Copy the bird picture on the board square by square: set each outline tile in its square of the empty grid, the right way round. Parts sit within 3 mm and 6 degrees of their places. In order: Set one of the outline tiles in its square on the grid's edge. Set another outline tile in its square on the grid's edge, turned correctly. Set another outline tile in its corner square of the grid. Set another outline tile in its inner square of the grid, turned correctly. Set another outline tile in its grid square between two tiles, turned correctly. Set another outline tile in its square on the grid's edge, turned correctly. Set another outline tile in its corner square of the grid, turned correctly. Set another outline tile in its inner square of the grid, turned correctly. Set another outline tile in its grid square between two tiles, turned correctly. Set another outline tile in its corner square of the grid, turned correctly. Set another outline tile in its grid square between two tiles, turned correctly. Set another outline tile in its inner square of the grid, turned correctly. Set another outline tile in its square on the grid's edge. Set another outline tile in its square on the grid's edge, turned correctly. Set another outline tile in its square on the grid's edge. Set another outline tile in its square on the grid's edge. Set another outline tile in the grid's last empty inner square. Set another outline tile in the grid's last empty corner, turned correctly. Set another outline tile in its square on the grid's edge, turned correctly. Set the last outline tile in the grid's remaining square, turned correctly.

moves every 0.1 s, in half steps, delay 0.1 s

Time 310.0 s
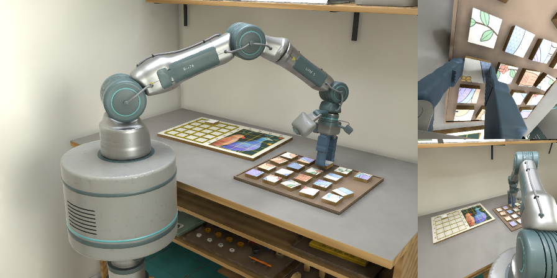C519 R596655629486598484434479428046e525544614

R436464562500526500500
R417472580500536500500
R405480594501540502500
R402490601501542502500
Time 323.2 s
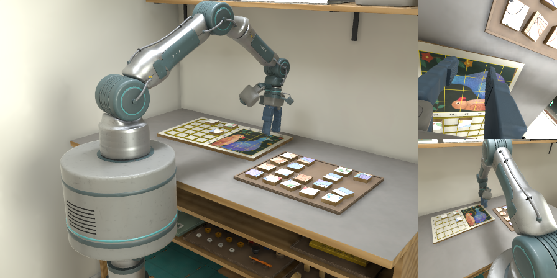C519 R557645681487598485437480425056e503530640

R567516384
R566520385
R563522395499502498500
R555520408
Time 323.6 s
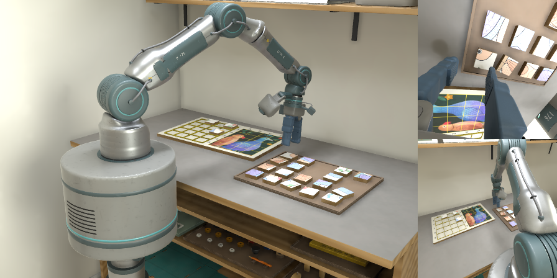C519 R572648656486598484436479426056e512531628

R539516431
R525508456
R509502479
hold
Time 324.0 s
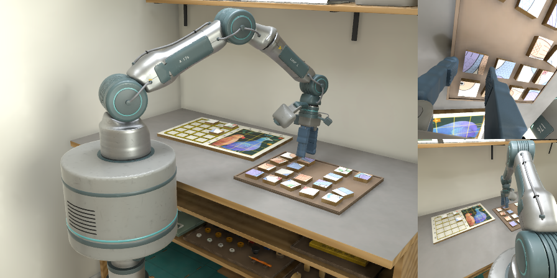C519 R582652641486598484435479427056e518535620

hold
hold
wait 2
R497498502
R495498503
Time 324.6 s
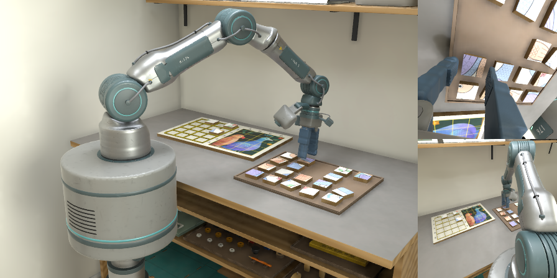C519 R582652640487598484435479427056e519535620

hold
hold
hold
R498508497
R498518497500498500500
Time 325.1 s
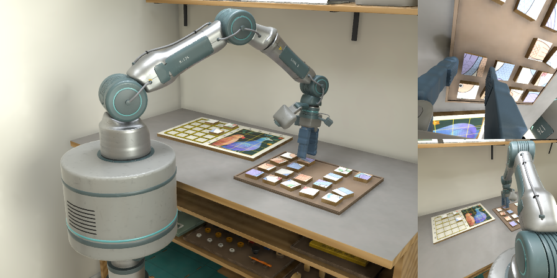C519 R582652641487598484435479427056e518535620

R499520498
R500514500
R498508501
R498506501500500500486
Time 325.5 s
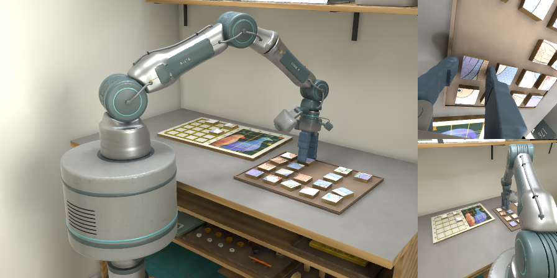C519 R582657640486598484436479426056e520538620

hold
hold
hold
R497496500
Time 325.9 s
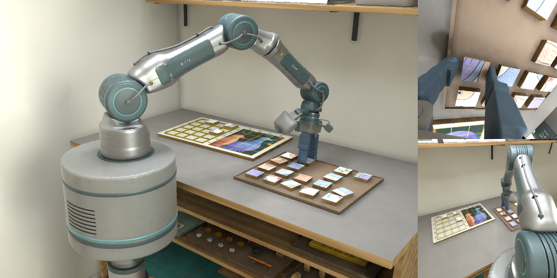C519 R583658641486598484436479426056e520539621

hold
hold
R497498500500500500493
R497496500
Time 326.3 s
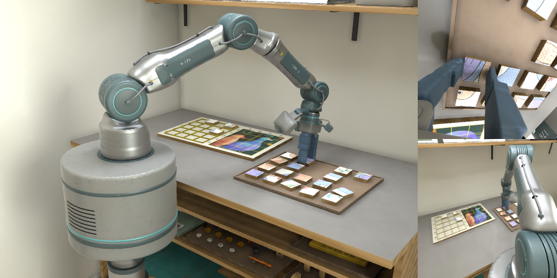C519 R583658641486598484436479426046e520539621

R497484500
R496472501
R485460510502504499500
R468458525502512499500
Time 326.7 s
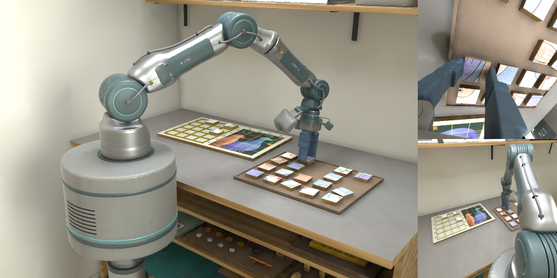C519 R582655641486598484436479426046e519537620

R443460545500520500500
R422468563498528501500
R407478576501534502500
R398486581501538502500
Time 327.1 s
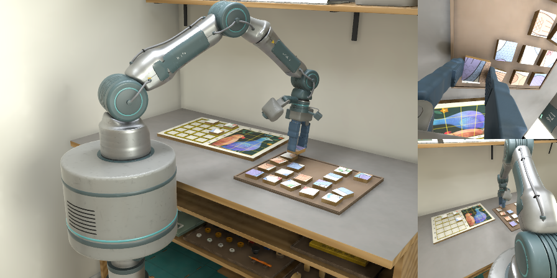C519 R572648650485598486426479436046e512529624

R395492584501540502500
R396496588501540502500
R396498588503540500500
R397498587503540500500
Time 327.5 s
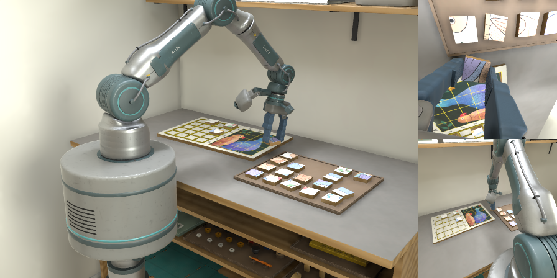C519 R550646667482598490411479460046e502522632

R397496587503540500500
R399496589501540502500
R399498589501540502500
R399498589503540500500
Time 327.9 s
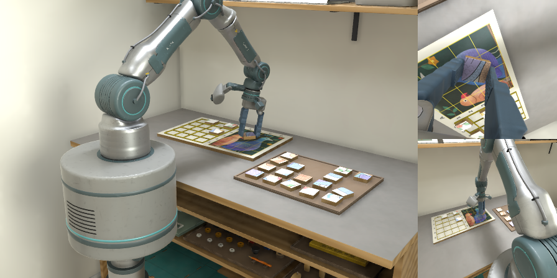C519 R528646686480598496403480488046e492518640

R400498588503540500500
R400498588504540502500
R401500589504540502500
R403502588503540500500
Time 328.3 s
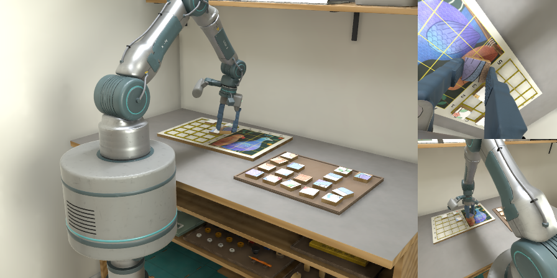C519 R507646704480598503403480517046e481516647

R403508588503540500500
R405512587503538500500
R412512579503536500500
R422510570503532500500
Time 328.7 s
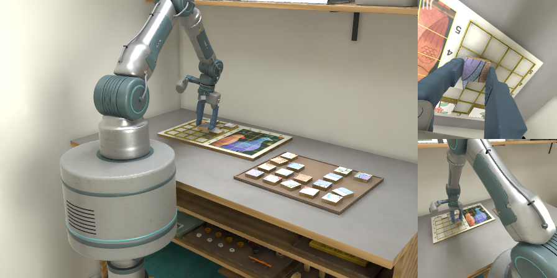C519 R486648723482598508412480544046e469518656

R444508552503524500500
R464506533501516502500
R484502516
hold
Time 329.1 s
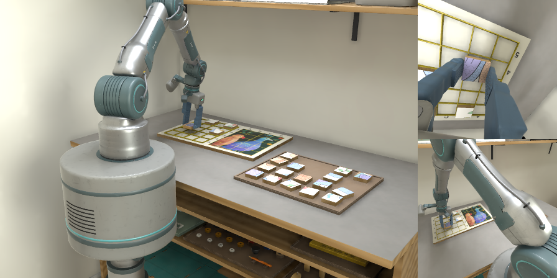C519 R473650735484598512422480559046e462521662

hold
R500496497
hold
hold
R502498496
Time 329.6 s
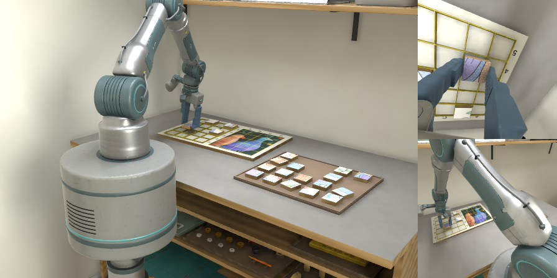C519 R473651735483598512423479560046e462521662

hold
R502498496
hold
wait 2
R503508498500502500500
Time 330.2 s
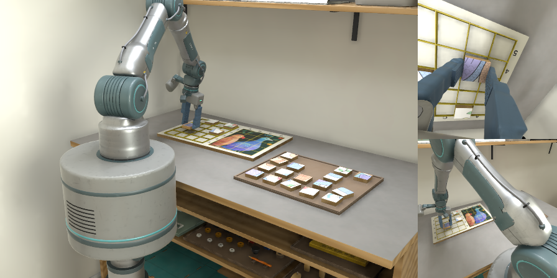C519 R473651735483598512423479560046e462522662

R503518498498502501500
R503520498
R502514499
R500508497
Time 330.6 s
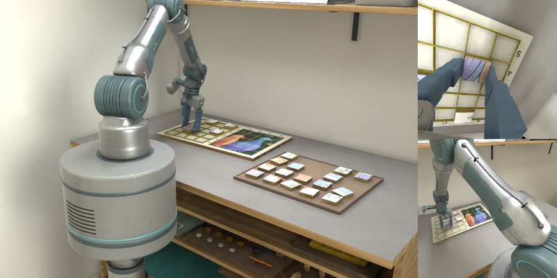C519 R474654735483598511423480561046e463524663

R500506497500500500510
R500502497
hold
hold
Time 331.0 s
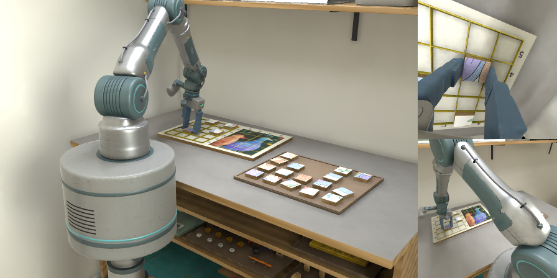C519 R474656735483598511423480561052e463525664

R500496497
R500484497
R504472495
R510460483
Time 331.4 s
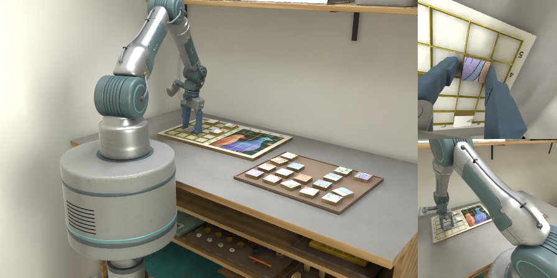C519 R474655735483598511423480561056e463525664

R520458466
R538460444
R552470421
R565478405
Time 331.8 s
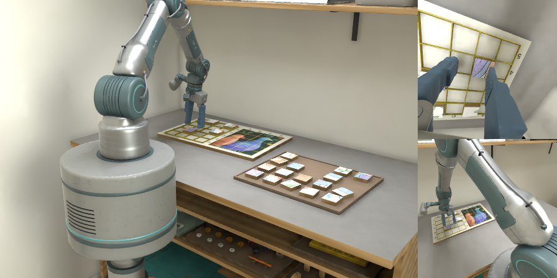C519 R478648729483598512423480561056e464518658

R570486394
R573492392500502500500
R573498392
R573498392
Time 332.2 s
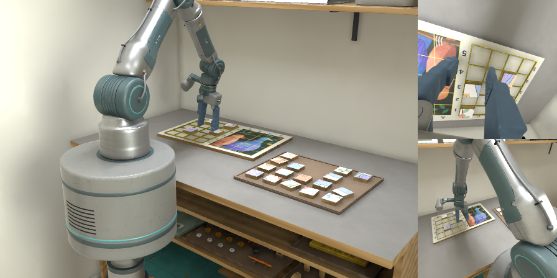C519 R493645708483598513424479561056e472510646

R573498392
R572498390
R572500390499502498500
R573500392
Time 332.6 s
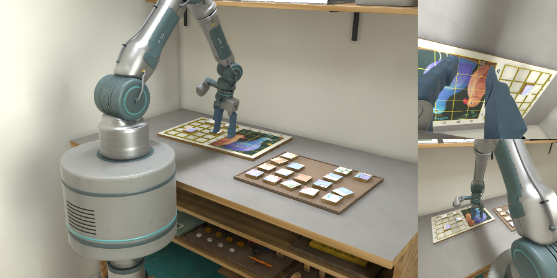C519 R509644685482598513424478561056e481506634

R573500392
R573498392
R573498392496502498500
R573498392
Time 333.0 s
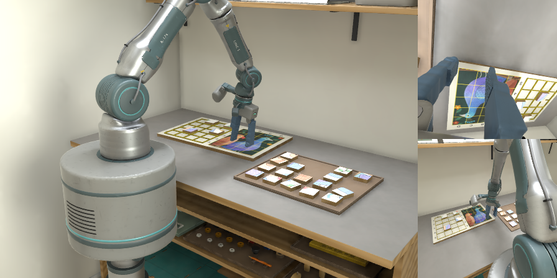C519 R525645662483598514424478562056e490505622

R572498393
R572498393499500498500
R572500393
R573500392499502498500
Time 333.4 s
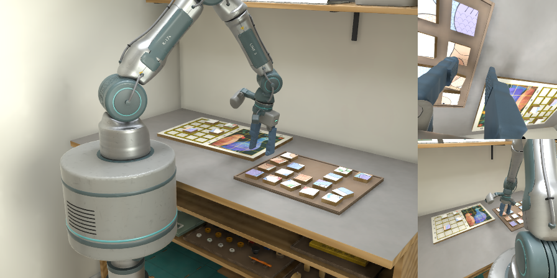C519 R541644640483598514425479562056e498506609

R573498392
R573498392
R573500392
R572504393497502500500
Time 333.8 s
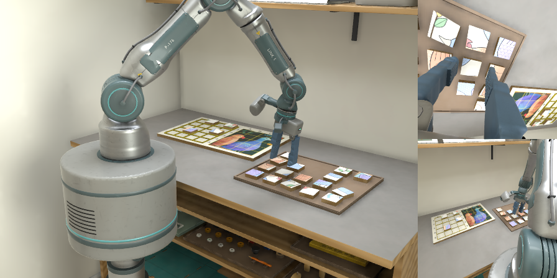C519 R556645617484598514425478563056e506510597

R572508393
R572514393
R572520393
R566524399
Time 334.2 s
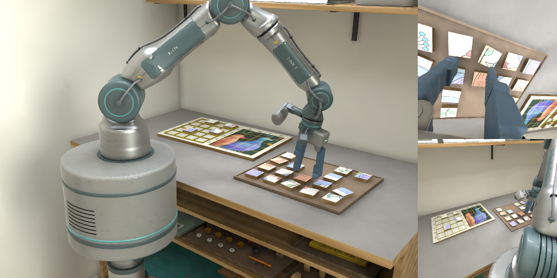C519 R572647594483598514426478564056e514518585

R558522412499502498500
R543516436
R527510459
R513504481
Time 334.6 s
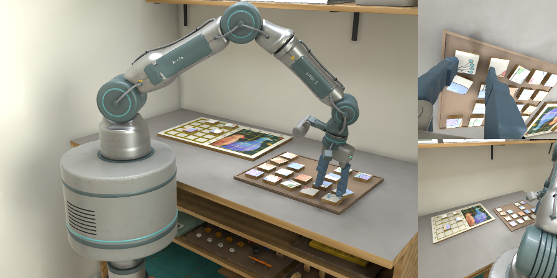C519 R585651576483598514427478564056e521529575

hold
R497498500
hold
R497500500
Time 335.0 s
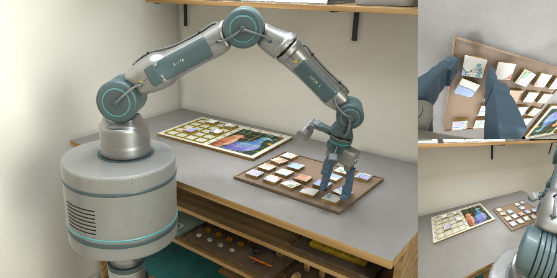C519 R587652574484598514427479564056e522531574

R500508503
R498518504
R498520504
R497516502
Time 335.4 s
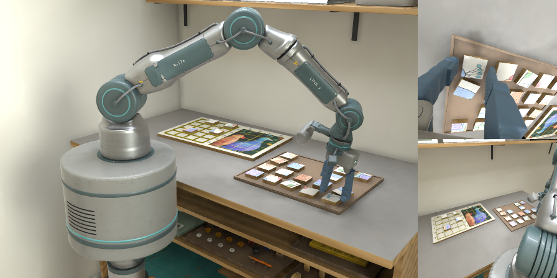C519 R587655574484598514426479564056e523532574

R499510498
R499506496497498500486
hold
R500498500500500500500
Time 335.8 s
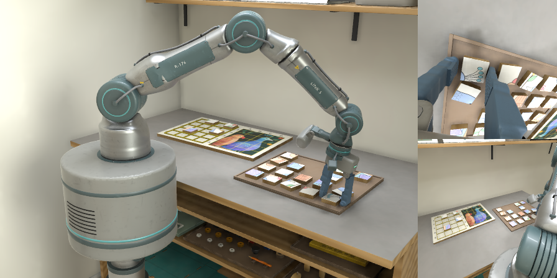C519 R587658574484598513426479564056e524534574

hold
hold
hold
hold
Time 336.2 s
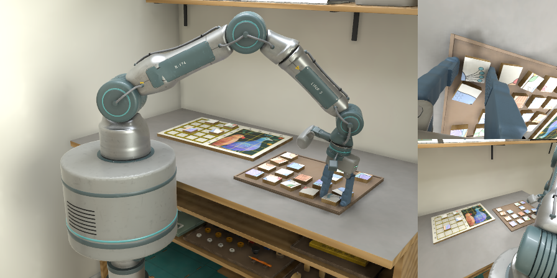C519 R587658574484598513426479564047e525534574

hold
R496494501500500500493
R496484501500500500504
R497472502
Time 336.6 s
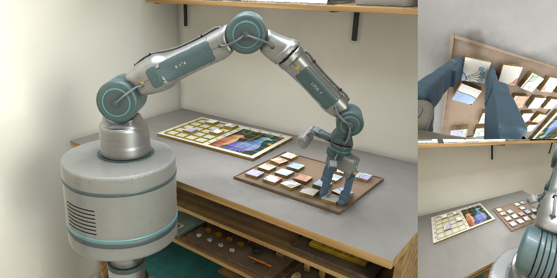C519 R587658574484598513426479564046e524534574

R492462516500504500500
R483458534500508500500
R473460563500514500500
R463468590502520499500
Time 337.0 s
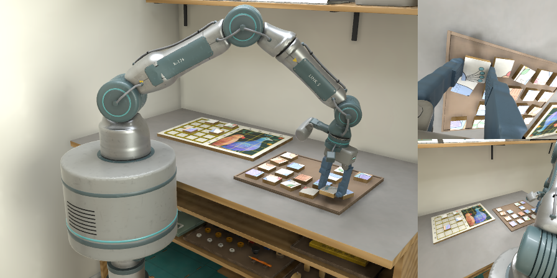C519 R586651577484598513428479566046e521529576

R456478612502526499500
R453486621500528500500
R453492624501528502500
R453496624503528500500
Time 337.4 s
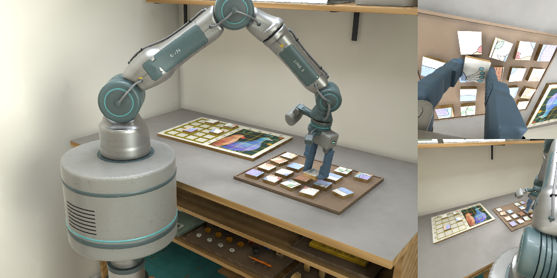C519 R577647600487598515441480578046e515519587

R453496624503528498500
R452496622502528499500
R453496624502528499500
R453498624503528500500
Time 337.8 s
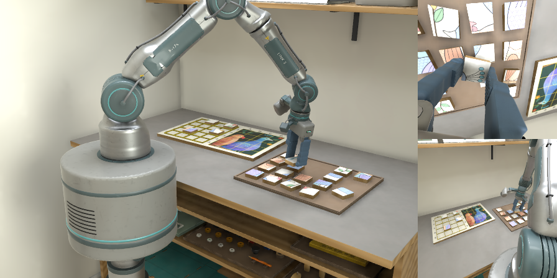C519 R567646626491598517459480589046e509514601

R452496622503528500500
R454496623502528499500
R453496624502528499500
R452498622502528499500
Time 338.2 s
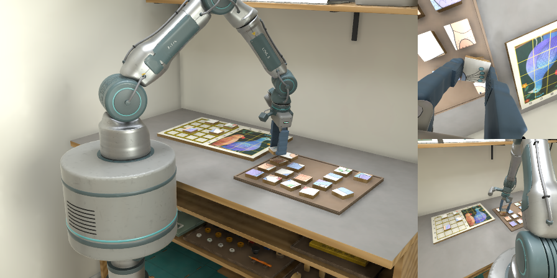C519 R557646653495598519479480596046e503512614

R453498621502528499500
R453496621502528499500
R453496621503528500500
R453496621503528500500
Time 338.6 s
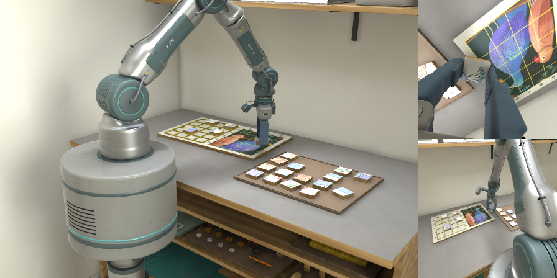C519 R547646679500598519499481598046e496513628

R455498620502528499500
R452498619502528499500
R452496619502528499500
R454496618502528499500
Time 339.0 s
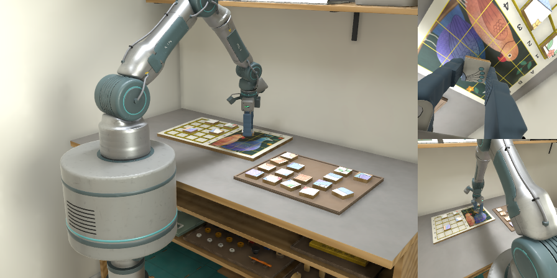C519 R538647705504598519520481596046e488517642

R454500618502528499500
R453504617502528499500
R453506617502528499500
R454508616503528500500
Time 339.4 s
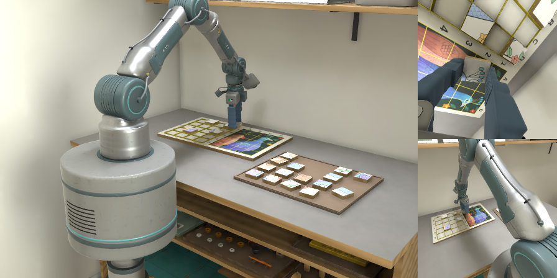C519 R527647730508598517539481590046e481525655

R456512607503526500500
R461512594502524499500
R472508568502518499500
R483504542502510499500
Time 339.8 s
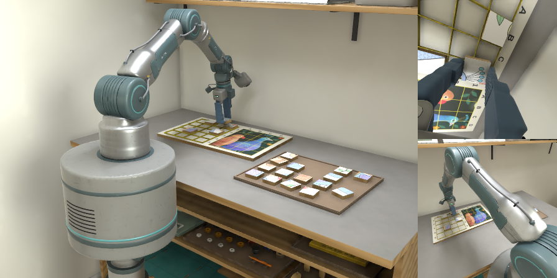C519 R518650754511598515556481580046e475540668

R493500517503504500500
hold
hold
hold
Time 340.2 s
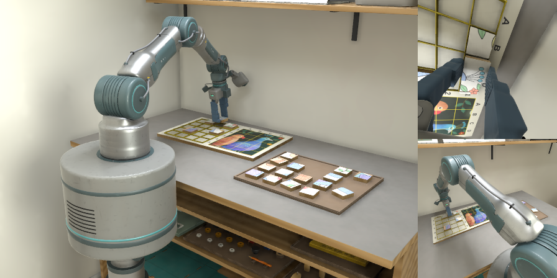C519 R516651760512598515560480577046e474545671

R502508496
R503518493503500500500
R503520493
R502512496
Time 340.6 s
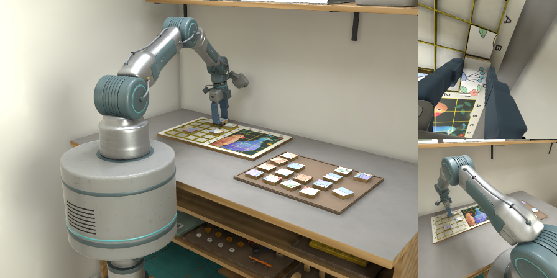C519 R516653759512598516560480577046e474545671

R500508497
R499506498501500502510
R499502498
R500500497500500500500
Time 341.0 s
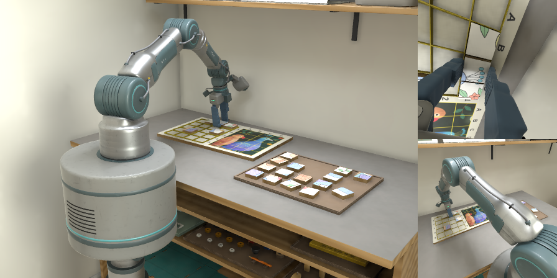C519 R516656759512598517560480577046e475547672

hold
R500494497
R499484498
R501472494
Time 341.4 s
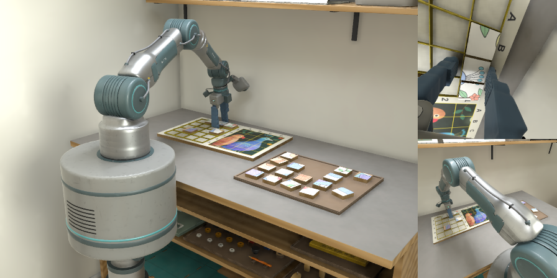C519 R516656759512598517560480577056e475547672

R508462484
R523456469
R542462446
R559468424
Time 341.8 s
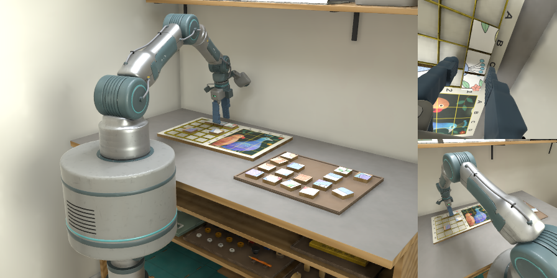C519 R518650756512598517560480577056e475541669

R572478408
R578486399
R580492395
R579496397
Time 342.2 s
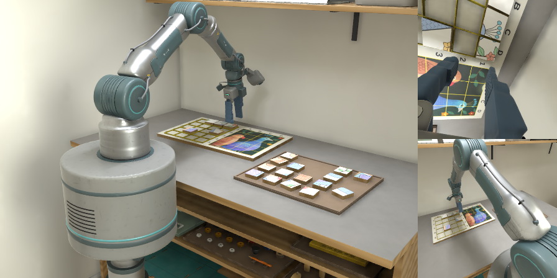C519 R533645738511598517560479577056e483531659

R579498397499502498500
R578498396
R578496396
R578496399
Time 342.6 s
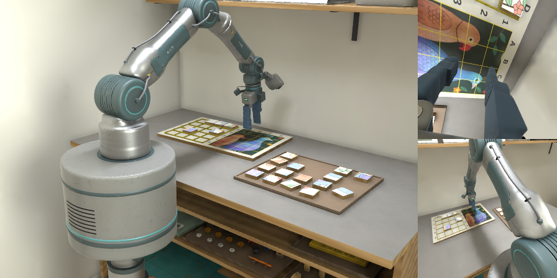C519 R551645717512598517560479577056e492525648

R578498399
R577498397
R578496396
R579496397
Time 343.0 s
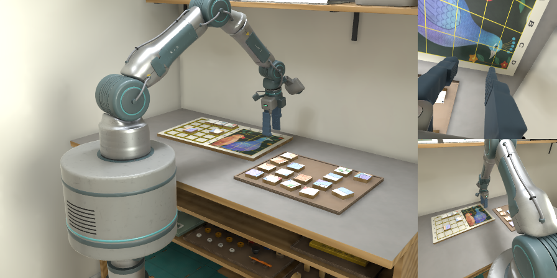C519 R568645695512598517560479577056e501524636

R578498399497502500500
R576498400
R578498399
R577496397
